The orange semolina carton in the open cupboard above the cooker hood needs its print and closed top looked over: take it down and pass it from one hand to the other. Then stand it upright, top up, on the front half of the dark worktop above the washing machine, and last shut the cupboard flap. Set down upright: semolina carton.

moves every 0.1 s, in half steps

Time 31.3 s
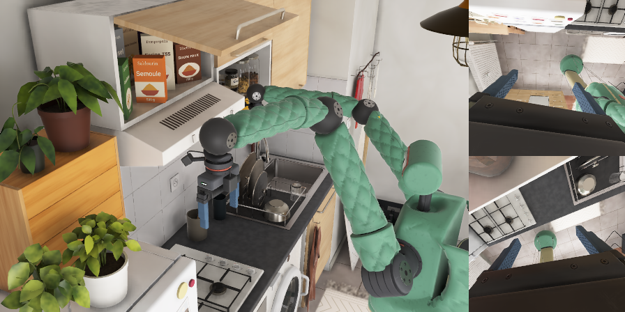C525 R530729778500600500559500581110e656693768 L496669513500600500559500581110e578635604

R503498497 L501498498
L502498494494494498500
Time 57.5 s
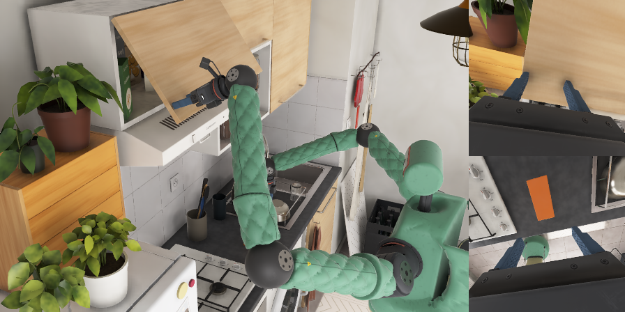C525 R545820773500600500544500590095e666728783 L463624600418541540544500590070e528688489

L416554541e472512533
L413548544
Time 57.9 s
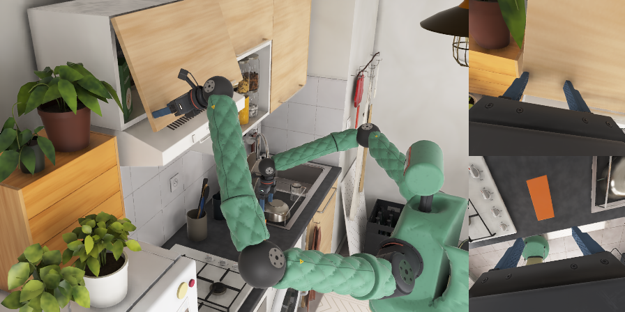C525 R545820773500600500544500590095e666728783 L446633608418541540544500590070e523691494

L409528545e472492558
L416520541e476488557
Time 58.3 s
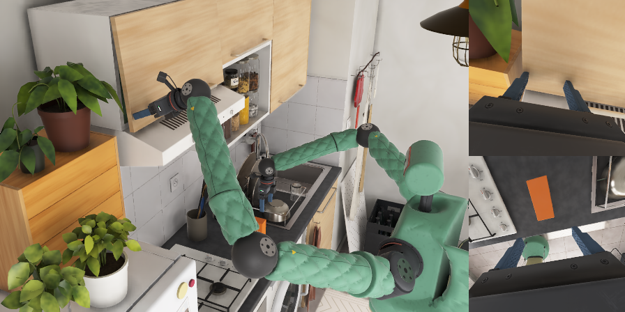C525 R545820774500600500544500590095e666728783 L431637615418541540544500590070e519690502

L455508521
L464508517
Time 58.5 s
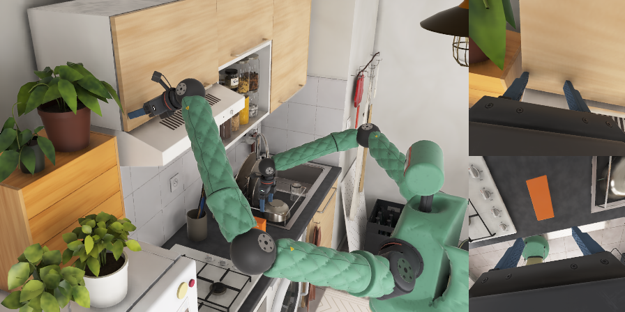C525 R545820774500600500544500590095e666728783 L427637617418541540544500590070e518690505

L472508514
L498496499500500500500
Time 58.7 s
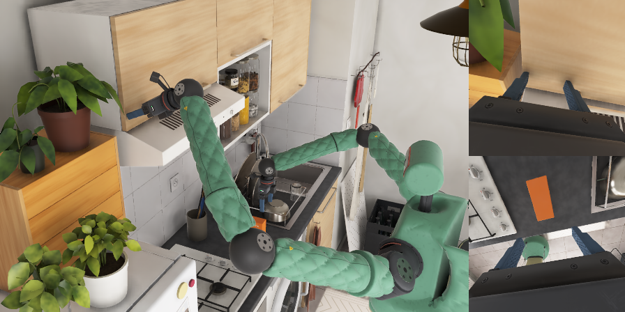C525 R545820774500600500544500590095e666728783 L427637617418542540544500590070e518690505

hold
hold
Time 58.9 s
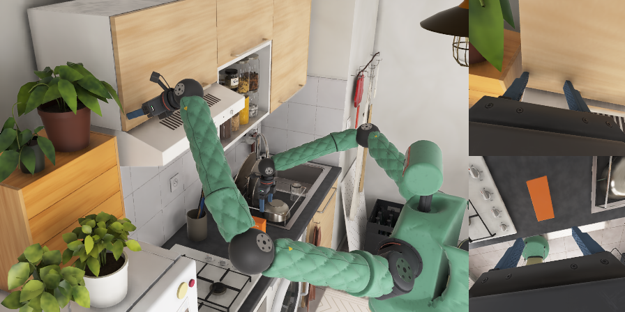C525 R544820774500600500544500590095e666728783 L427637617418542540544500590070e518690504

hold
R504496499 L501494503
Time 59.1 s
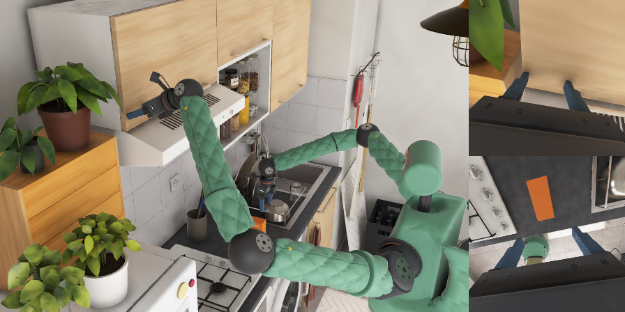C525 R545820774500600500544500590095e666728783 L427637617418542540544500590070e518690504

L502494501
L504496501
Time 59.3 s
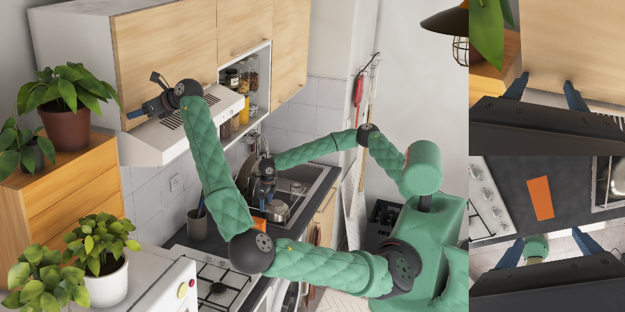C525 R545820774500600500544500590095e667728783 L427637617418542540544500590070e518690504

L506496500
L511496498
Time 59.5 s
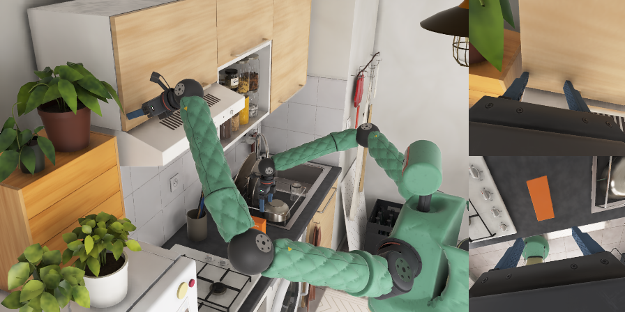C525 R544820774500600500544500590095e667728783 L427638617418542540544500590070e518690504

L525494489
L544490481
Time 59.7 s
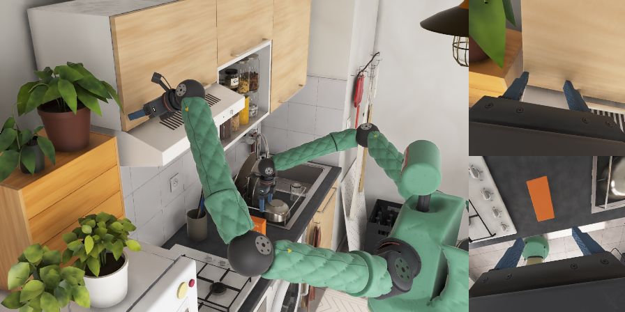C525 R544820774500600500544500590095e667728783 L428638617418542540544500590070e519690503

L565486471
L580486464e512504472
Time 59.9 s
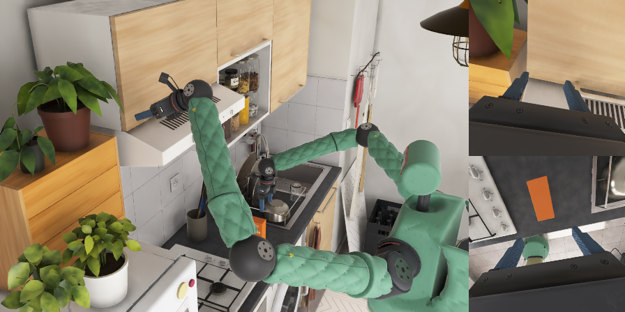C525 R544820774500600500544500590095e667728783 L436637613418541540544500590070e520692499

L588488460e515506469
L589490463e512508470
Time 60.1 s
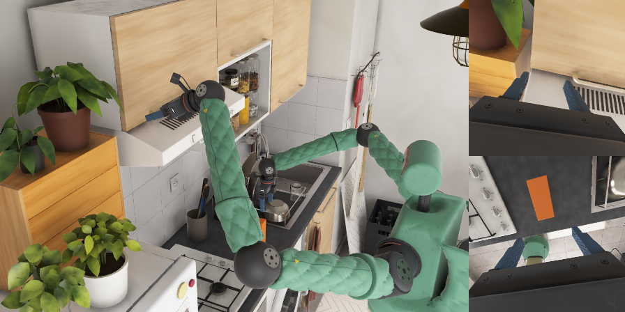C525 R545820773500600500544500590095e667728783 L443636609418541540544500590070e522692494

L581492466e510510476
L569492471e508506482
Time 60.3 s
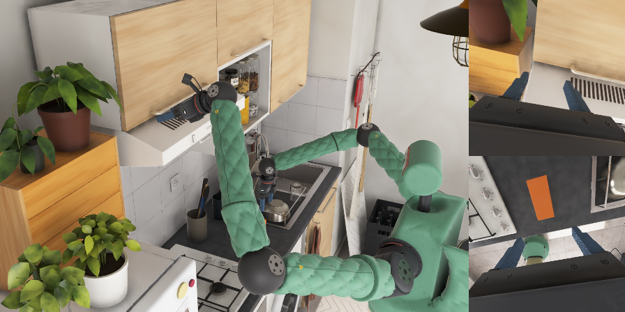C525 R545820773500600500544500590095e667728783 L451635605418541540544500590070e524693490

L551496480e503506491
L534494488e501500498
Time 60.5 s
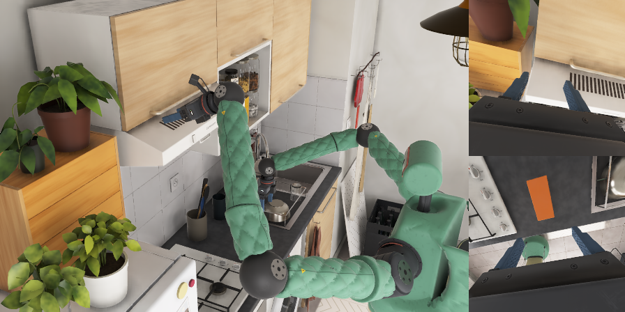C525 R545820774500600500544500590095e667728783 L457635603418541540544500590070e525694487

L519496494
hold
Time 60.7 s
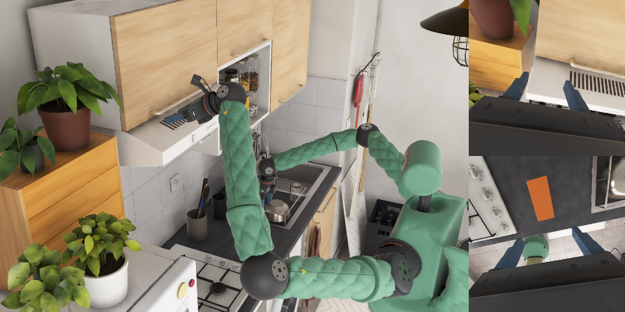C525 R544820774500600500544500590095e667728783 L458635602418541540544500590070e526694486

hold
hold
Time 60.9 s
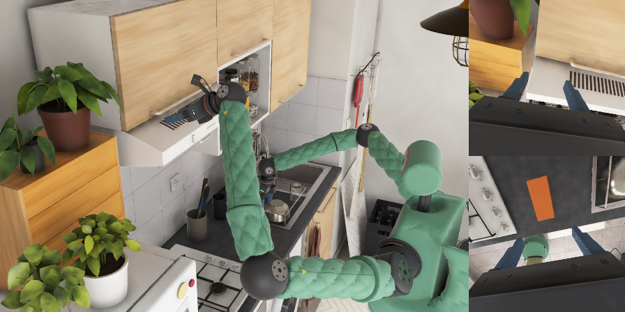C525 R544820774500600500544500590095e667728783 L458635602418542540544500590070e526694486

hold
hold
